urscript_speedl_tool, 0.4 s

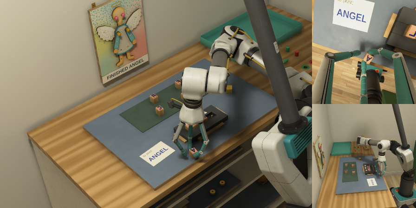R 9 1235 1294, -9 99 -4, 89 10 45, 26, tips 0 -17 200, 18 10 200, -18 10 200. Base. Camera 1279, -5 62 79, 100 9 0

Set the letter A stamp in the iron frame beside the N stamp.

speedl(in_tool([-0.002, -0.003, -0.025, 0.00, 0.00, 0.00]), a=5)
rq_move(254)
set_thumb([0.000, 0.033, -0.012])
set_index([-0.041, -0.025, -0.018])
set_middle([0.039, -0.023, -0.017])
set_base([0.000, 0.000, 0.000])
